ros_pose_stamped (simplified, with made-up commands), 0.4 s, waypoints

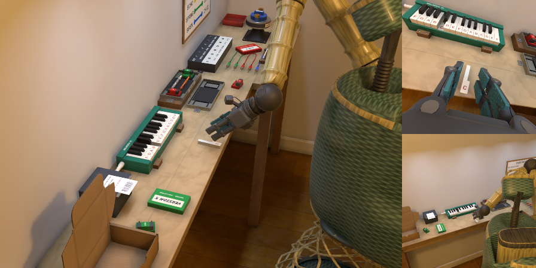R 492 190 71, 68 23 -69, 31 -95 0, 36. Camera -346 1345 973, 52 -66 -54, -78 -63 3
pose: {position: {x: 0.4916, y: 0.1903, z: 0.0709}, orientation: {x: -0.909, y: -0.145, z: -0.386, w: 0.064}}
gripper: {position: 0.0360}

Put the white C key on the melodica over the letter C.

pose: {position: {x: 0.4981, y: 0.1898, z: 0.0522}, orientation: {x: -0.910, y: -0.141, z: -0.386, w: 0.060}}
gripper: {position: 0.0366}
